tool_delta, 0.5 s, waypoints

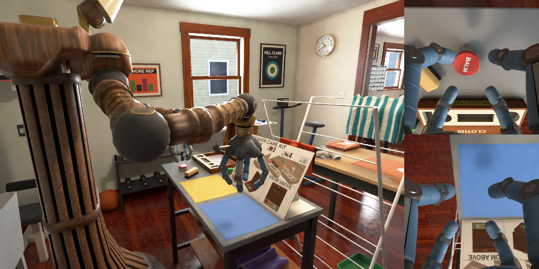R 140 347 717, -1 100 -1, 37 1 93, 75, tips 0 -48 179, 48 0 179, 0 47 179, -47 0 179. L -155 447 1315, 0 100 0, -94 0 35, 76, tips 0 48 179, 48 0 179, 0 -47 179, -48 0 179. Base. Camera 539, -1 22 98, 100 3 0

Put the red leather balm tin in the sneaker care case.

R501500499500500500499t500500500i500500500m500500500r500500500 L503498518501500500501i500500500m500500500r501500500 B500500500
